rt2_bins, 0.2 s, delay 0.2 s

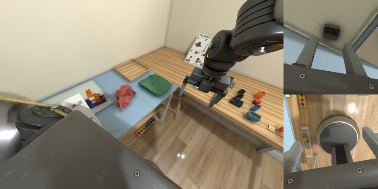R 457 -11 263, 0 0 -100, 0 -100 0, 110. L -150 644 63, 0 0 -100, 4 -100 0, 46. Base. Camera 117 43 570, 57 36 -74, 54 -84 0

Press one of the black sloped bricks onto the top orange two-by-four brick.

0 128 128 128 128 128 128 0 129 128 124 128 128 128 148 128 128 128
